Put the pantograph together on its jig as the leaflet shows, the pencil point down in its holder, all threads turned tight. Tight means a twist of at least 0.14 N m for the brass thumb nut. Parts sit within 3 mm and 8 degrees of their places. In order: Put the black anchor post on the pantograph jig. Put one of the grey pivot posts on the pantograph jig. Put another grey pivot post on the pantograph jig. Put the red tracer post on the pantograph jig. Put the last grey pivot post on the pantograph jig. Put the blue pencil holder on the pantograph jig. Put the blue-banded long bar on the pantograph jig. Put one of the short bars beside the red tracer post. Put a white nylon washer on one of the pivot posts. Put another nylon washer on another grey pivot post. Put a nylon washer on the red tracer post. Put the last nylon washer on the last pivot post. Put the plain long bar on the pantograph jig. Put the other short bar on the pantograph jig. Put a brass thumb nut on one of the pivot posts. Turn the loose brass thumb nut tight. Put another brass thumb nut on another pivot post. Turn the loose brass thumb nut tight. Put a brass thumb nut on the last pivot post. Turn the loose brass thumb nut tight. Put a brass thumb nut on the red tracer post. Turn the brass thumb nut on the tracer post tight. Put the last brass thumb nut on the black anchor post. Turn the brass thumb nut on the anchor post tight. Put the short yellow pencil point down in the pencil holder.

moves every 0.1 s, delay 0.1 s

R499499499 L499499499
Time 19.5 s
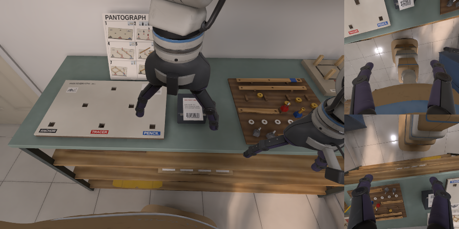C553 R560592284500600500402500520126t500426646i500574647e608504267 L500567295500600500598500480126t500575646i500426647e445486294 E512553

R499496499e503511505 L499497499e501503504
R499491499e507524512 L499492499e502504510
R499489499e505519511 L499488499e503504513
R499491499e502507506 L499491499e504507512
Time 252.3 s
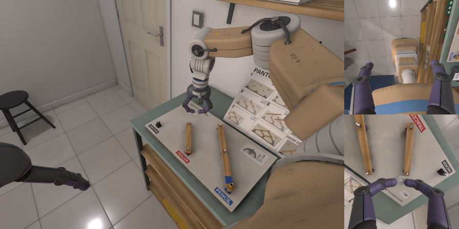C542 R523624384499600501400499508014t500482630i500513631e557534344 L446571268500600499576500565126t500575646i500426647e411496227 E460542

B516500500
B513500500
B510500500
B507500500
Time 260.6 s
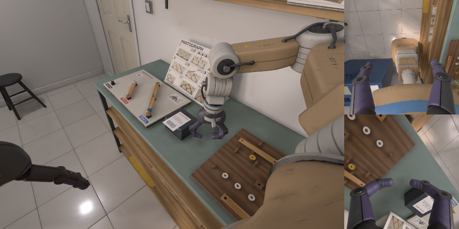C542 R530624350500600500400500508032t500475630i500524630e580536338 L446571268500600499576500565126t500575646i500426647e412497226 E460542

B457500500
B466500500
B471500500
B478500500
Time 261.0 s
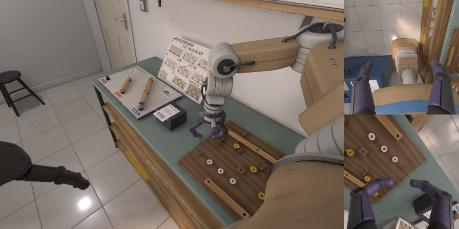C542 R530624350500600500400500508032t500475630i500524630e578536339 L446571269500600499576500565126t500575646i500426647e410497228 E460542

B485500500
B493500500
hold
hold
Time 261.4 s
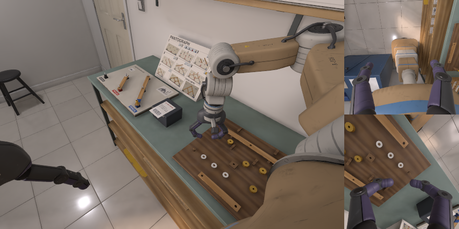C542 R530624350500600500400500508032t500475630i500524630e578536340 L446571269500600499576500565126t500575646i500426647e410497229 E460542

hold
hold
R501500497
R501510498
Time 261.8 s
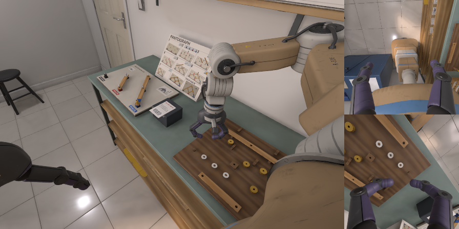C542 R531624349500600500400500508032t500475630i500524630e579536339 L446571268500600499576500565126t500575646i500426647e410497228 E460542

R501523498
R501538498
R502548498
R502543497
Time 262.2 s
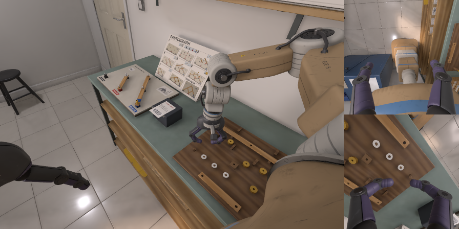C542 R531636349501600500400501508032t500475630i500524630e576542341 L446571268500600499576500565126t500575646i500426647e410497228 E460542

R502530498
R501515498
hold
hold
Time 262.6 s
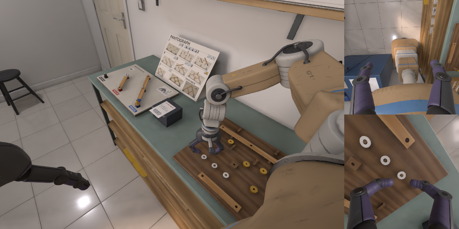C542 R532648349500600500400500508032t500475630i500524630e574546341 L446571268500600499576500565126t500575646i500426647e410497228 E460542

hold
R499506499
R499513499501500500500
R499514499
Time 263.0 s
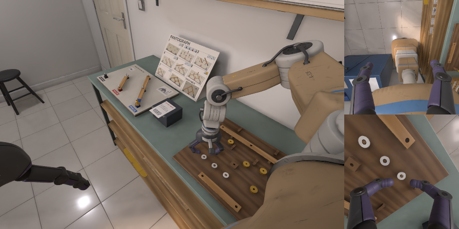C542 R531650349500600500400500508032t500475630i500524630e573548341 L446571268500600499576500565126t500575646i500426647e410497228 E460542

R499511499
R500506499e497501501
Re498498501
R500498498
